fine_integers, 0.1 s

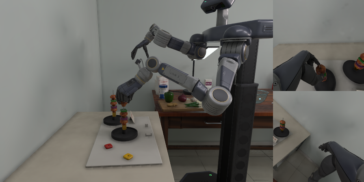R 451 -378 383, 0 0 -100, 100 0 0, 96, tips 15 -12 123, 21 106 124, 4 106 125, -13 107 122, -28 104 102. L 609 164 195, 14 -40 -90, -94 -34 0, 18, tips 15 -23 124, 16 -67 125, 6 -45 63, -10 -42 56, -22 -41 51. Base. Camera 633 1039 441, -10 -97 -22, -99 11 -2
45092,-37824,38311,-22210,-22203,47,9600,1497,-1205,12306,2111,10566,12424,396,10633,12532,-1253,10669,12162,-2814,10437,10222,60897,16404,19481,23286,-16256,5207,1801,1452,-2299,12408,1551,-6714,12514,645,-4486,6299,-994,-4228,5599,-2171,-4123,5100,0,0,0

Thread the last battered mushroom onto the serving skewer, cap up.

45094,-37817,38312,-22211,-22206,32,9600,1492,-1200,12307,2112,10562,12425,393,10631,12533,-1256,10666,12164,-2815,10434,10224,60914,16449,18005,23304,-16249,5227,271,1571,-3450,12153,1645,-5587,12242,647,-4493,6297,-1045,-4181,5641,-2132,-4123,5100,-4,3,-3
